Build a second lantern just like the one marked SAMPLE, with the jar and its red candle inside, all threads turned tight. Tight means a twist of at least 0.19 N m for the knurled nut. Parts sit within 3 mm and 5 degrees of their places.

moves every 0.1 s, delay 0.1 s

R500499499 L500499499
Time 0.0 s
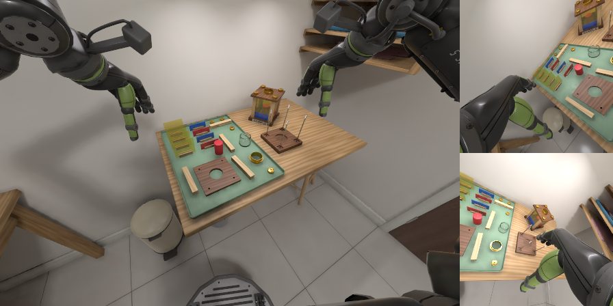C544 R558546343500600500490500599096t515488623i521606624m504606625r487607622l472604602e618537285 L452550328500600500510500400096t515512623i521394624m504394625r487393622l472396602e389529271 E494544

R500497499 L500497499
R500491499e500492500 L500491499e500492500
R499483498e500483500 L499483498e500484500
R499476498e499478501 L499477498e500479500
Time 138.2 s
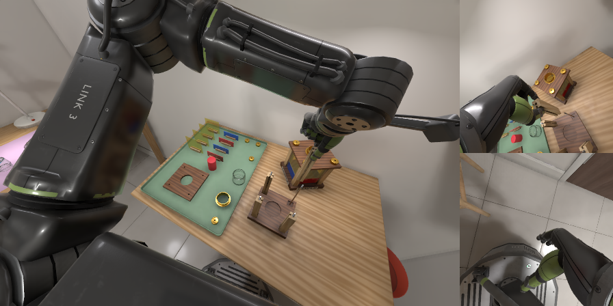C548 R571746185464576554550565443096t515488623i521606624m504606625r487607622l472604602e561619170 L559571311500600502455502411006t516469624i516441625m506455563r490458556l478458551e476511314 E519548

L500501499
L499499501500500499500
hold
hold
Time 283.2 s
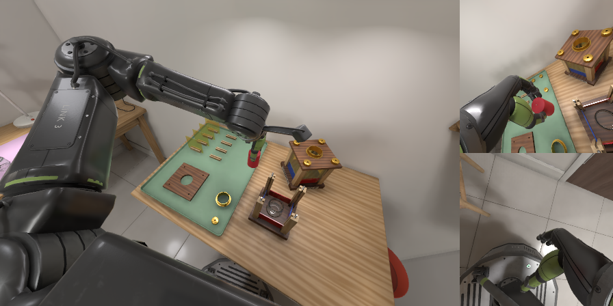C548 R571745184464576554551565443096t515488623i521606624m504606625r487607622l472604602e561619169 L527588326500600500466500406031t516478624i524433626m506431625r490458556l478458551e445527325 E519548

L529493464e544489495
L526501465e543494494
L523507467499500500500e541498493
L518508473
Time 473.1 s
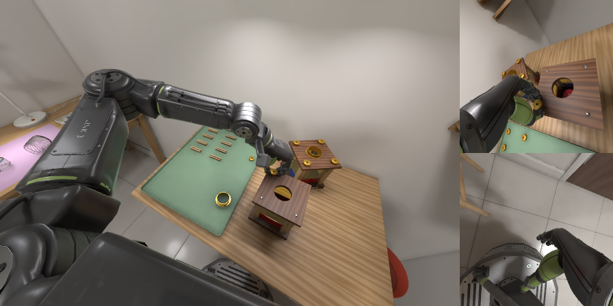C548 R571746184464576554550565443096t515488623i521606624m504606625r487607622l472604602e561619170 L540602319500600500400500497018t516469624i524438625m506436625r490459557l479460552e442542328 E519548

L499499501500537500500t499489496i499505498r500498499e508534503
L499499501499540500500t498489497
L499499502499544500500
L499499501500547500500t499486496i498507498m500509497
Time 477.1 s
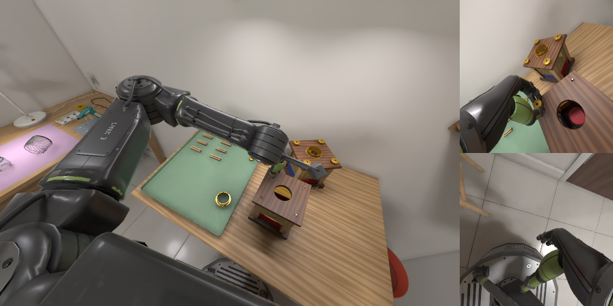C548 R571745184464576554550565443096t515488623i521606624m504606625r487607622l472604602e561619170 L541602319499600500435500424016t518467624i523438624m506436625r491460562l479460556e456546329 E519548

L498499501499547499500t498476490i498510497m500513494r500500497l500500498e468499497
L499499501500544499500t497480493i499508498m500510496l500500498e479493497
L499499501500541499500t497482494i499507498r500499498l500499498
L499499502500538499500t497484494i499506498m500509496l500499498
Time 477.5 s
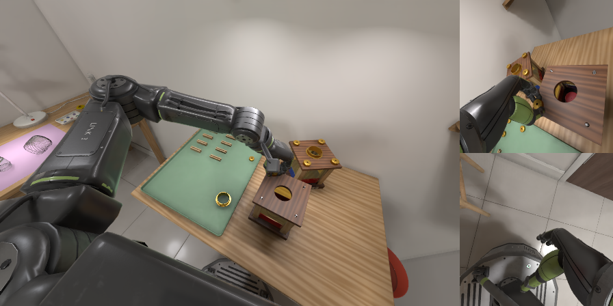C548 R571746184464576554550565443096t515488623i521606624m504606625r487607622l472604602e561619170 L540602319499600500402499481016t517468624i524437624m506436625r491460558l479460553e443546328 E519548

L499499502499538499500t497486495i499505498r499499499
L499499502499538499500m500509497r499499499l500499499e509513502
L500499501500540499500t497484494i499507498m500510496
L500499501500545500500t498480492i499509497m500513495r500499499
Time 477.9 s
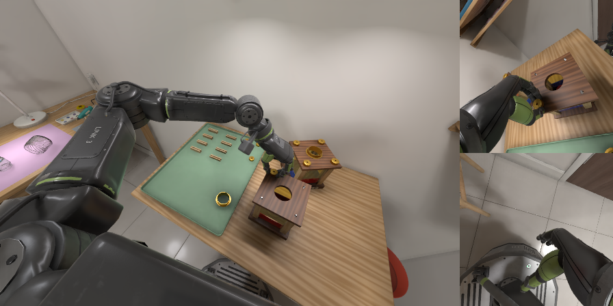C548 R571746184464576554550565443096t515488623i521606624m504606625r487607622l472604602e561619170 L540602319500600500407500537017t516468624i524437624m506435625r490459557l478459551e443550329 E519548

L500499501499548500500t498478491r500499499
L500499501499549500500t498477491i498510497m500515494e541509501
L500499500499548500500r500498499
L500499499500549500500
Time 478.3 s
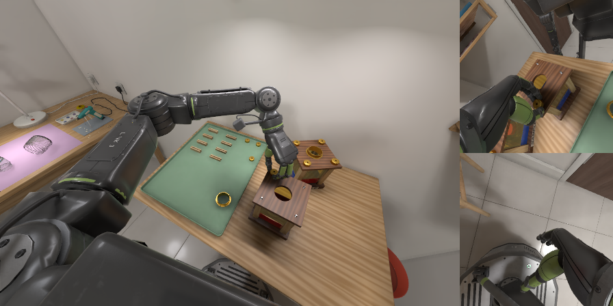C548 R571746184464576554550565443096t515488623i521606624m504606625r487607622l472604602e561619169 L540602319500600500453500588016t515467623i524438624m506435625r490458556l478458551e457556329 E519548

L500498499500542500500t499487496i499505499m500508497r500499500e541497494
L501498499499529500500t501498500i501500500m500501500r500501500
L500499499499516500500t501501500i501497500m500498500
Lt500503500i500496500m500495500r500501500
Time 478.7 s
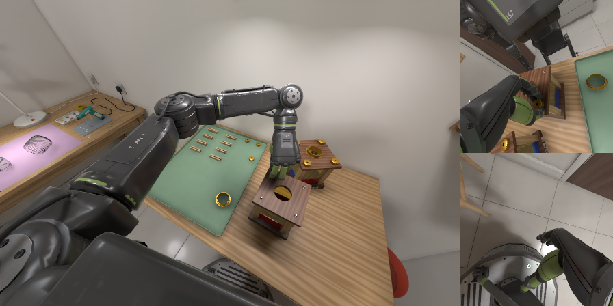C548 R571746184464576554550565443096t515488623i521606624m504606625r487607622l472604602e561619169 L540602319500600500504500600019t516470624i524437625m506435625r490457556l478458551e473556327 E519548

L499499499i500496500
Li500499500
Lt499501499
hold
Lt499500499
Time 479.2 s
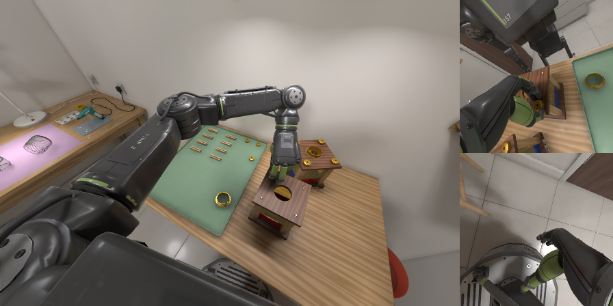C548 R571745184464576554550565443096t515488623i521606624m504606625r487607622l472604602e561619169 L540602319500600500507500600025t516473624i524434624m506430625r490458556l478458551e475556327 E519548

L499499500501495500500
L499499500501484500500
L499499500500471500500t500499500e472500506
L498500500500460500500
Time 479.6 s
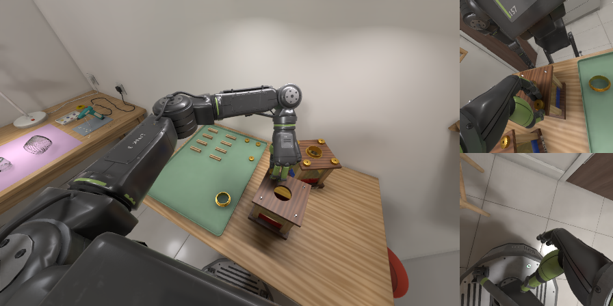C548 R571746184464576554550565443096t515488623i521606624m504606625r487607622l472604602e561619169 L540602319500600501490499600026t515473623i524434624m506430625r490458556l478458551e472556327 E519548

L498499500500454500500
L499499500500452499500t500502501i500499500r500501502l500501501e455494502
L499499499500453499500t500503501i500498501r500502503l500500503
L499499499500453499500i500497501r500501506l500501504
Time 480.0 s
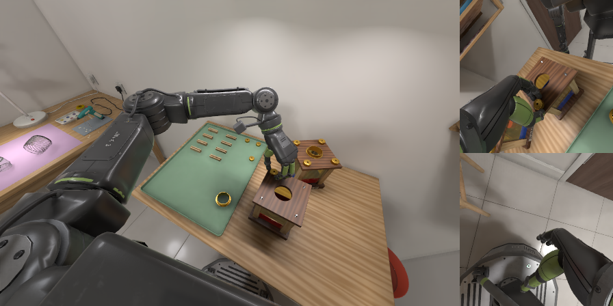C548 R571745184464576554550565443096t515488623i521606624m504606625r487607622l472604602e562619169 L540602319499600501429499571026t515473624i524434624m506430625r490459557l478459552e455555329 E519548

L500499499500456499500t500502501l501503504e474475497
L500498500500461499500i500498500r500500503l501502504
L500498500500464500500t500501500r500500502l501501504e491471496
L500500499499466500500r500500502
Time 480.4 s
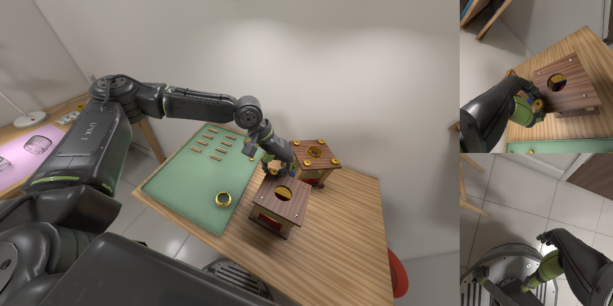C548 R571746184464576554550565443096t515488623i521606624m504606625r487607622l472604602e562619170 L540602319500600501401500515030t515476625i524431625m506430625r490460562l479461557e443546328 E519548

L500500499499466500500r500500502e501497500
L500500499500466500500r500500502l500500501e504518503
L500499501501462500500r500500502e512519504
L501499501500457500500
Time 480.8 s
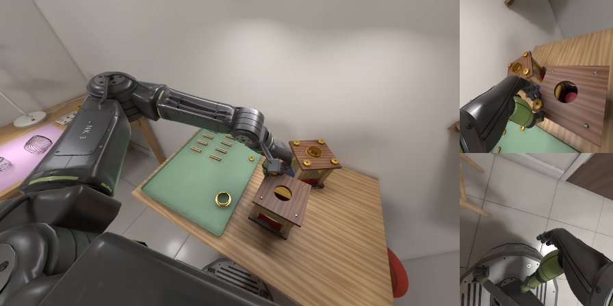C548 R571746184464576554550565443096t515488623i521606624m504606625r487607622l472604602e561619170 L540602319499600500407499464031t515476624i524430625m506430625r490460565l479461559e443544328 E519548

L502499501500454500500
L502500500501452500500t500499500i500501500m500501500
L501499500501461501500t500496500i500504500m500505500e538496499
L500499501500474501500
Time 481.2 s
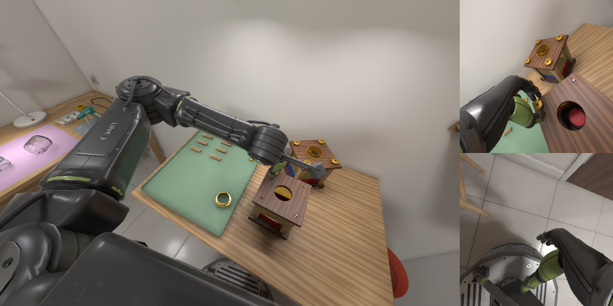C548 R571746184464576554550565443096t515488623i521606624m504606625r487607622l472604602e561619170 L541602319501600500449500414030t515476624i524431625m506431625r490460566l479461560e456546329 E519548

L499499501500487501500t500496500i500504500m500505500
Lt500496500i500504500m500503500
L498500500500499500500t500492498i499504499m500504498
Lt502479493i498509497m500510495r500500497l500500498
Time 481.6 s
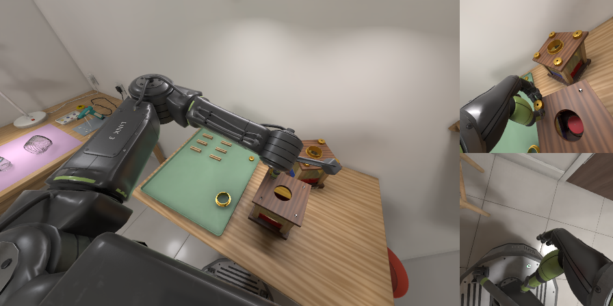C548 R571746184464576554550565443096t515488623i521606624m504606625r487607622l472604602e561619169 L541602319500600500465500406021t515471624i524436625m506435626r490460566l479461560e463545329 E519548

L499500501500508500500t501483494i498506497m500508496l501500497
L499499501500519500500i499506498m500508497
L499499501500531500500t501482494i499507498m500509497r500500497l501499497
L498499501500542500500t501478492i499509497m500511496e463500500
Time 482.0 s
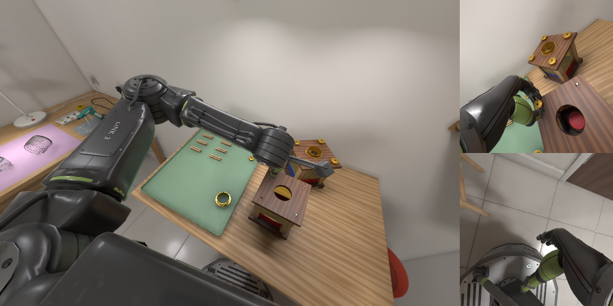C548 R571746184464576554550565443096t515488623i521606624m504606625r487607622l472604602e561619170 L541602319500600500448500415017t516469623i523437624m506436624r490460563l479461557e459546329 E519548

L498499501499546500500r500500497l500500498
L498500500499546499500t501476491i499510497m499512495r500500497l500500498e468499497
L499499500500544499500t501473489i498514496m499515494l500500498e478495497
L499499501500540499500t501474490i498513496r499499497l500499498
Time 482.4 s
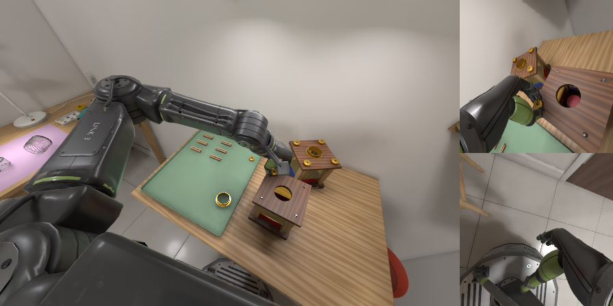C548 R571746184464576554550565443096t515488623i521606624m504606625r487607622l472604602e561619170 L541602319499600500406499466016t516468623i524437624m506436625r491460559l479460554e445546329 E519548

L499499501499538499500t501476491i498512496m500514495l500499498
L499499501499538499500t500478492i498510496m500512495
L499499501499538500500t500482493i498509497m500510496r500499499l500499499e509513502
L499499501500540500500t499485495i499507498m500508497l500499499
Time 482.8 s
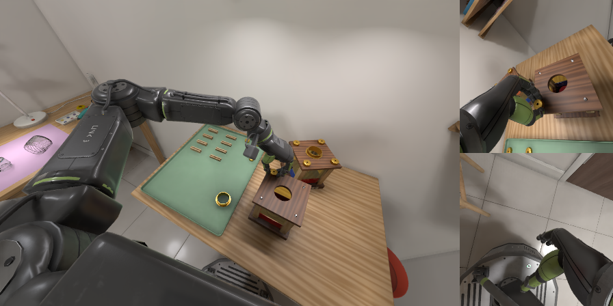C548 R571746184464576554550565443096t515488623i521606624m504606625r487607622l472604602e561619170 L540602319500600500403500523016t516469624i524438625m506437625r490459557l479459552e442548329 E519548

L499499501500544500500t499486496i499507498r500499499
L499499501499548500500t499487496r500499499e534515502
L499500500499548500500i499507498
L499500500500549500500t499488496i499506498m500508497r500499499
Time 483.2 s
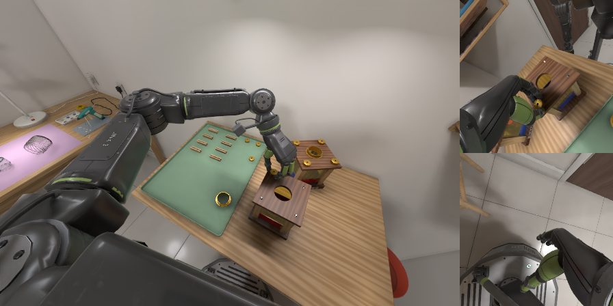C548 R571746184464576554550565443096t515488623i521606624m504606625r487607622l472604602e561619170 L540602319500600500438500578017t516469624i524437625m506436625r490458556l478458551e453555329 E519548

L499499500500549500500t499487496e547500495
L499499500500542500500t499493498i499503499m500505498
L499499500500528500500t500499500i500501500m500501500
L499499499500515500500t500502500i500498500m500498500r500501500
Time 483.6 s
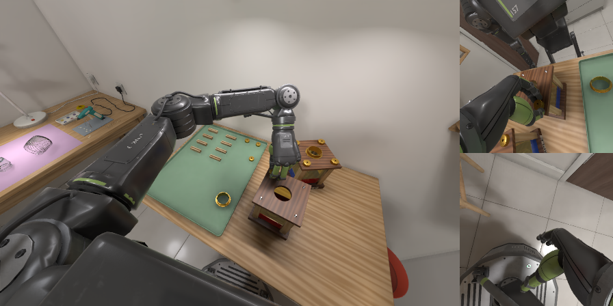C548 R571746184464576554550565443096t515488623i521606624m504606625r487607622l472604602e561619170 L540602319500600499499501600018t515470624i524437625m506436625r490457556l478458551e471556327 E519548

Lt500503500i500496500m500496500
L499499500501496500500t500503500i500495500m500495500
L499500500501483500500e485498504
L499500500500471500500t500502500m500497500r500500502l500501501
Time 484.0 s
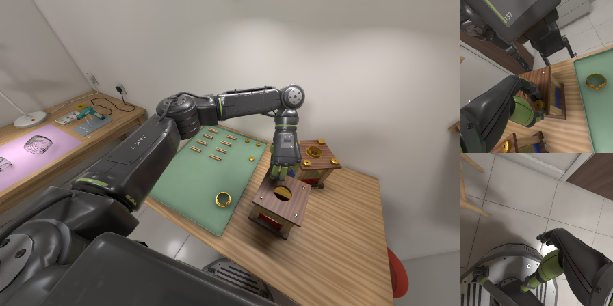C548 R571746184464576554550565443096t515488623i521606624m504606625r487607622l472604602e561619170 L540602319500600500501500600026t516473624i524433625m506432625r490458556l478458551e474556327 E519548

L498499501500460500500i500499500r500501504
L498499500500454500500t499502500i500499500r500501507l501502505e456498505
L498499500500452500500i500499500l501501504
L499499499500452500500m501500500r500501504l501502504
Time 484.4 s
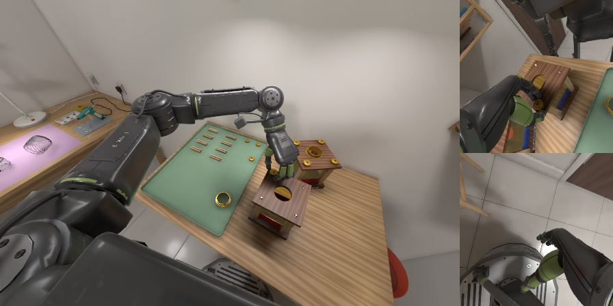C548 R571746184464576554550565443096t515488623i521606624m504606625r487607622l472604602e561619170 L540603319499600500443499582030t515475624i524431625m506430625r490459561l479460554e459556329 E519548

L500499499500453499500r500501503l500501504e465483498
L500499499500456499500i500499500r500500502e473472496
L500498499500460499500r500500502
L500499499500464499500
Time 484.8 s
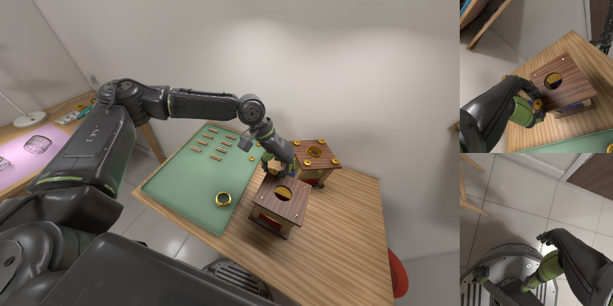C548 R571745184464576554550565443096t515488623i521606624m504606625r487607622l472604602e562619169 L540602319499600500404499528031t515476624i524431625m507430625r490460565l479461559e445548329 E519548

L500499500500466500500l500500501
L500500500500466500500e503493499
L501499500500465500500e504515503
L500499500500462500500e512519504
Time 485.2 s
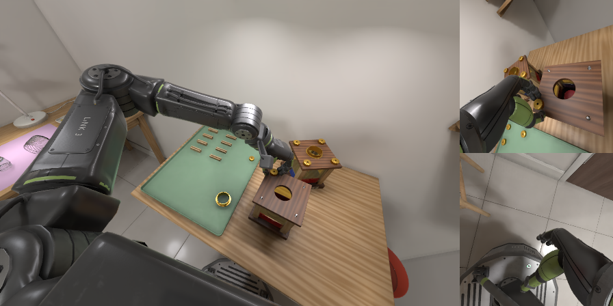C548 R571745184464576554550565443096t515488623i521606624m504606625r487607622l472604602e562619169 L540602319500600500403500477031t515476624i524430625m507430625r490460566l478461560e443540328 E519548

L500499501500457500500
L501499501500454500500
L502500500500453501500
L501500500501461501500
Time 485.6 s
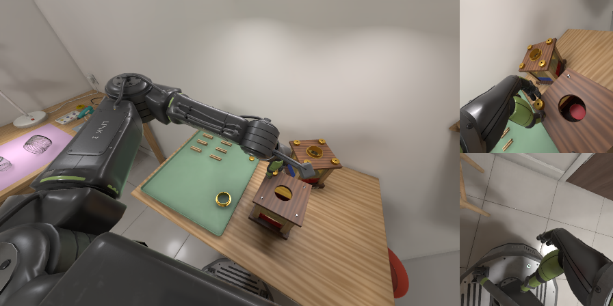C548 R571745184464576554550565443096t515488623i521606624m504606625r487607622l472604602e562619169 L541602319501600499436500423031t515476624i524430625m507430625r490460566l478461560e451545329 E519548

L500499501501475501500e527496498
L499499501500487501500
L498500501500495500500
hold
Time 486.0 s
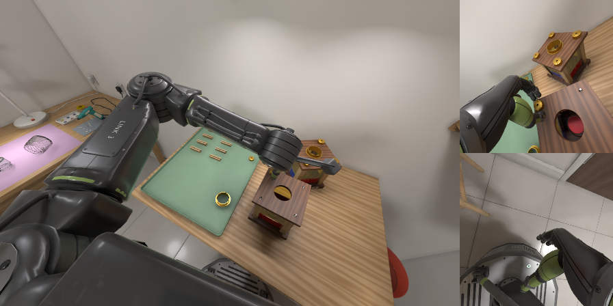C548 R571746184464576554550565443096t515488623i521606624m504606625r487607622l472604602e561619169 L541602319500600500465500406031t515476624i524430625m507430625r490460566l478461560e463544329 E519548

L499500500
L500499500
hold
hold
